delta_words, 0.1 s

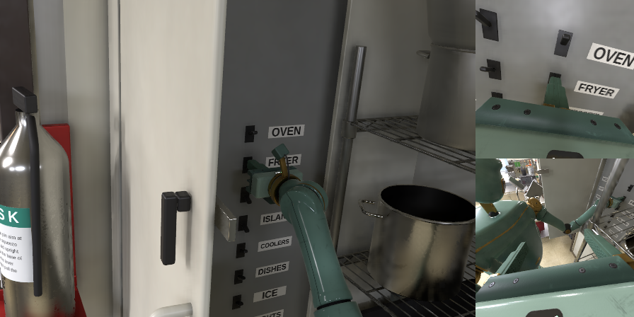R 638 186 588, -92 39 -9, -17 -18 97, 110. L 60 364 1051, -45 -3 89, 89 1 45, 0. Camera 1957, 2 32 95, 100 -7 0

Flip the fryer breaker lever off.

R left 1 away 2 tipaway 0 L right 1 down 1 near 1 tipnear 1
